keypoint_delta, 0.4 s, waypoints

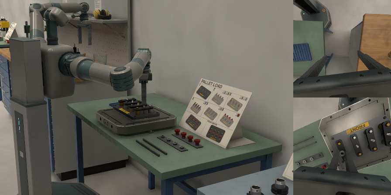R -16 544 2114, 0 100 0, 3 0 100, 23. L -461 309 2979, 0 100 0, -63 0 78, 128. Base. Camera 703, 0 24 97, 100 0 0

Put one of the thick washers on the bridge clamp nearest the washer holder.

R500503502499500525497499479 L499500499501499501501499501 B500501500
